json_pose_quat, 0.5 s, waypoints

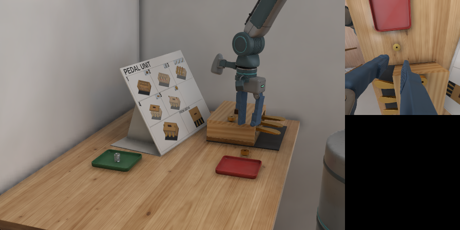R 251 441 102, -1 0 -100, 32 95 0, 33. Base. Camera -1160 123 561, 89 35 -30, 38 -93 2
{"arm": {"position": [0.251, 0.441, 0.102], "rotation": [0.003, -0.164, -0.986, 0.001], "gripper": 0.033}, "base": [0.000, 0.000, 0.000]}

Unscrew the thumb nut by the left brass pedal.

{"arm": {"position": [0.303, 0.490, 0.130], "rotation": [-0.001, -0.482, -0.876, 0.001]}}
